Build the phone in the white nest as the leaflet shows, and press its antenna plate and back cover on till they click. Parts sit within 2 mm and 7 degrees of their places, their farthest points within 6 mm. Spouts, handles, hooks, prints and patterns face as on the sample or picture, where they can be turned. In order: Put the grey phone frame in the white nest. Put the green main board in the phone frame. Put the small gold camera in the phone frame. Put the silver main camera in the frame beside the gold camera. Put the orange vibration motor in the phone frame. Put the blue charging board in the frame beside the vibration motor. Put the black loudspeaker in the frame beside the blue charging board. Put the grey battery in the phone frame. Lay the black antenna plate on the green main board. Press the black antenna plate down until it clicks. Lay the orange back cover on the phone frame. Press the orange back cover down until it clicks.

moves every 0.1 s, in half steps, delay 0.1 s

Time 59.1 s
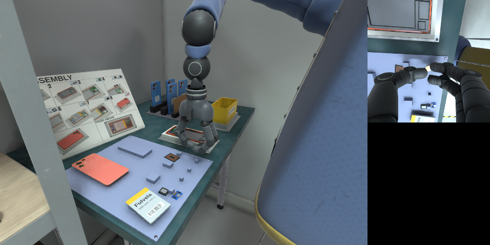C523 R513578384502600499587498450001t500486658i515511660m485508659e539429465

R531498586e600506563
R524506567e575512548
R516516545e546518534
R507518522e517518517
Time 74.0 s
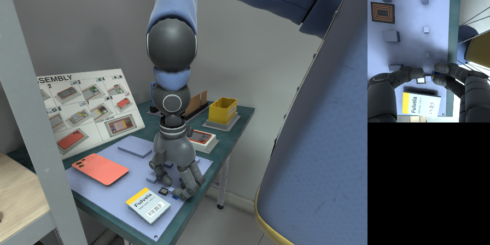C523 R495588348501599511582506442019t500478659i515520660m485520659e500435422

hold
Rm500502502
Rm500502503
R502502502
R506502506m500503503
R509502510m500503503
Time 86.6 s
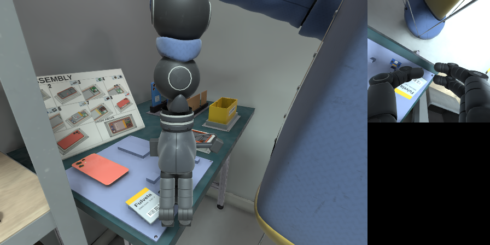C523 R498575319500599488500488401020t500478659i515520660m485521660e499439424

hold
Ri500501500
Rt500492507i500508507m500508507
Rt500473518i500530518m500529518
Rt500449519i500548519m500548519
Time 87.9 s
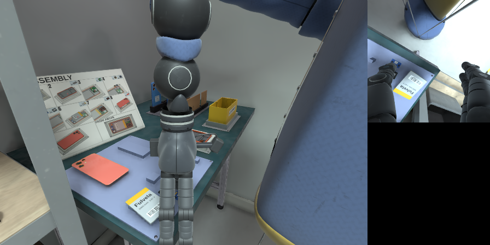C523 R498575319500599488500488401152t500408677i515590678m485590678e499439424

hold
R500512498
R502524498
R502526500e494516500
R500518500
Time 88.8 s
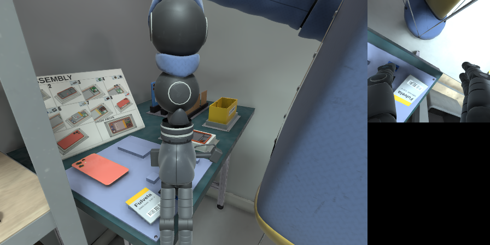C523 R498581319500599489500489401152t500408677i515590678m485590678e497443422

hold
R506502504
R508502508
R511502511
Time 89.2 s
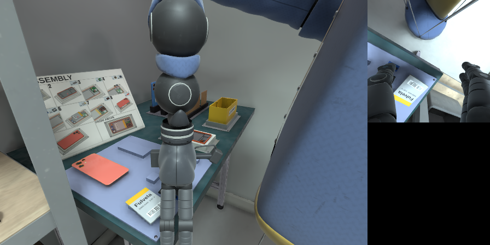C523 R498581320500599490500490401152t500408677i515590678m485590678e497442422

R511502511
R513502511
R511502511
R511502511
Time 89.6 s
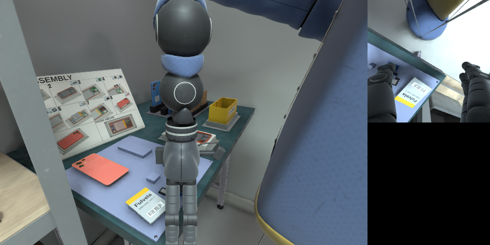C523 R500581322500599490500490401152t500408677i515590678m485590678e498442424

R511502511
hold
hold
R502502498
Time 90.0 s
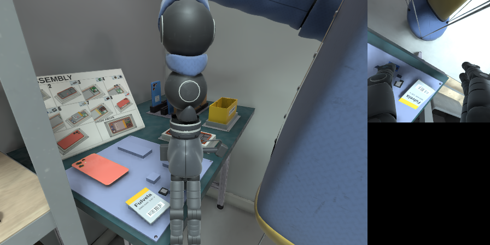C523 R502581325500599490500490401152t500408677i515590678m485590678e499442427

hold
hold
R502496498
R500488498
R494480498
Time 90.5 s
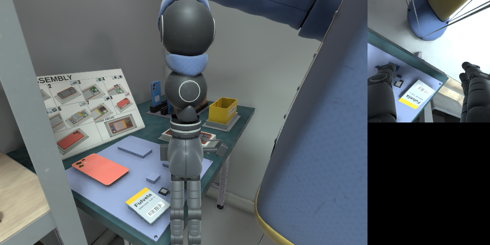C523 R502581325500599490501490401152t500408677i515590678m485590678e499442427

R484474497
R472480494
R461492490e502492498
R457498488e498498494
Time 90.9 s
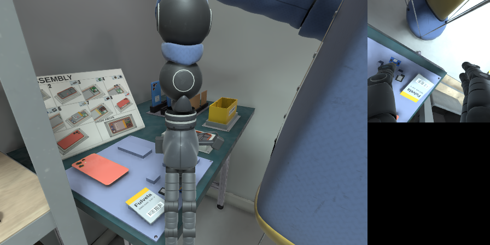C523 R498577325500599489500489401152t500408677i515590678m485590678e501440429

R457498490
R462500492
R470500494
R484498495
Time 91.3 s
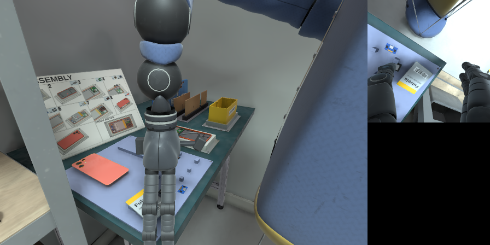C523 R490577323500599488500488401152t500408677i515590678m485590678e500440427

R496498496500500502500
hold
hold
hold
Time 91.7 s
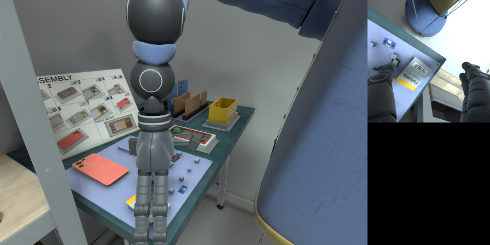C523 R487577322500599488500488401152t500408677i515590678m485590678e500440426

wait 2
R502508498
R504516498
R504518498
R502514498
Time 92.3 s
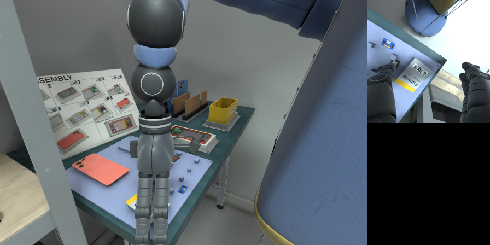C523 R488579323500599488500488401152t500408677i515590678m485590678e499442426

R500510498
R500506498
R502504498
hold
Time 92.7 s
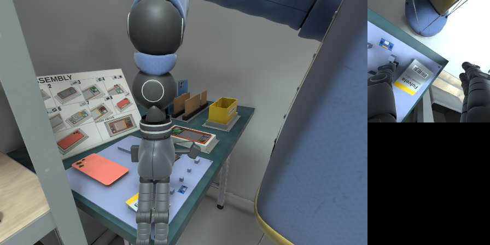C523 R488581323499599489500489401152t500408677i515590678m485590678e498443425

hold
R492502500
R484502503
R478502503
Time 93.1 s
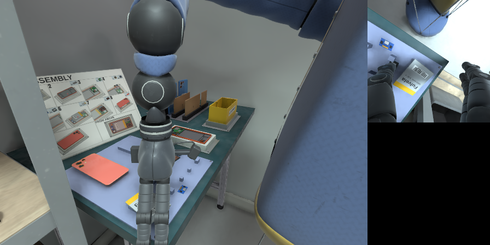C523 R487581323499599490500490401152t500408676i515590678m485590678e498443425

R476502505
R474502507e507504516
R474502509
R474502509
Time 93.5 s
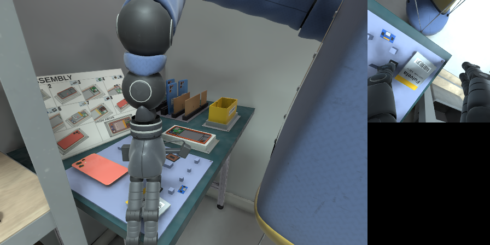C523 R482581324500599490500490401152t500407676i515590678m485590678e498443426

R475500511t500502501
R475500511
R475500513
R477500513t500502501
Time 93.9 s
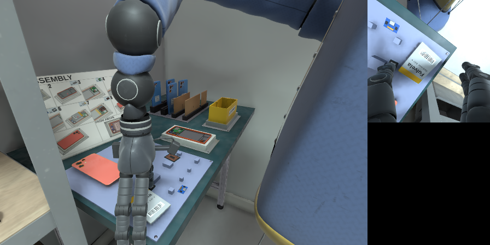C523 R477581327500599490500490401152t500407676i515590678m485590678e499443427

R477502511
R477502511
R477502511t500502501e507502516
R475500513
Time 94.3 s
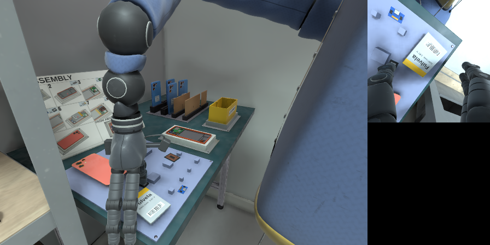C523 R472581330500599490500490401152t500408677i515590678m485590678e500443429

R475500513
R477502511t500502500
R479502511
hold
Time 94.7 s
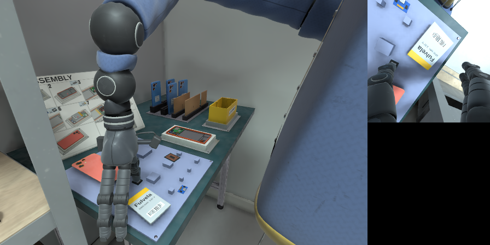C523 R467581333500599490500490401152t500408677i515590678m485590678e501443430

R496500500
hold
hold
hold
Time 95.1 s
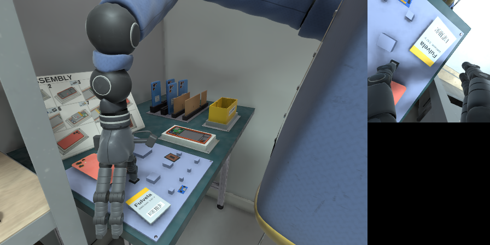C523 R465581334500599490500490401152t500408676i515590678m485590678e501443430

R502494498t500501501
R502486498500498500500
R508474504506492502500
R517466509512484501500t500499500
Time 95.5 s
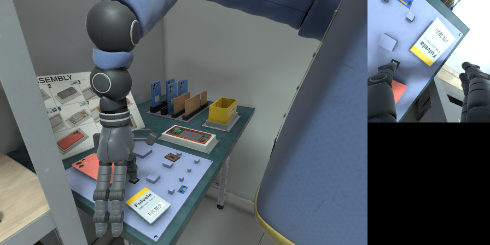C523 R465580334500599490501490401152t500409677i515590678m485590678e501442431

R523470511516482501500
R523480513516484501500
R514490507510490499500e501474478
R504494504
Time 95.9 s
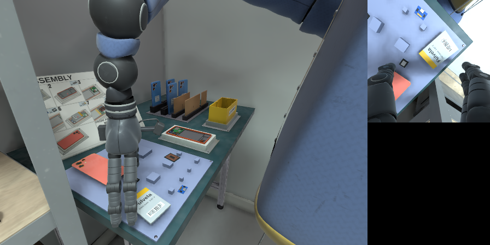C523 R470574337499600500513500401152t500408677i515590678m485590678e502433425

hold
hold
hold
hold
hold
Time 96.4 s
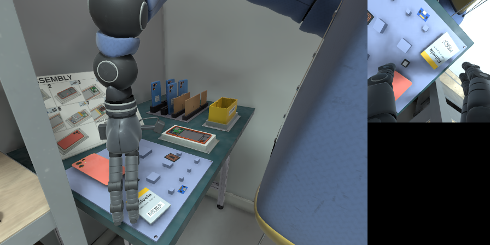C523 R469574337499600501513501401152t500408677i515590678m485590678e502431423

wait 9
Rt500508500i500491500m500492500
R502496498t500512500i500488500m500488500
R504496500i500489500
R506496500500498500500t500509499i500489499m500490499
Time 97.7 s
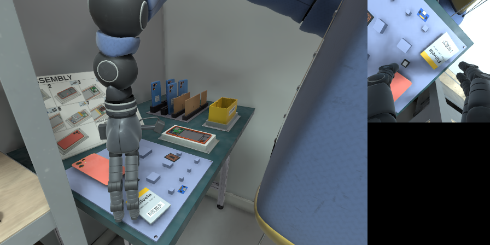C523 R470574337499600501513501401140t500418677i515580678m485580679e502431423

R508498500500496500500t500507499i500489499m500490499
R510498501500494500500t500507500i500489500m500489500
R512498503500490500500t500506500i500487500m500489500
R514498503500488500500t500507500i500487500m500488500
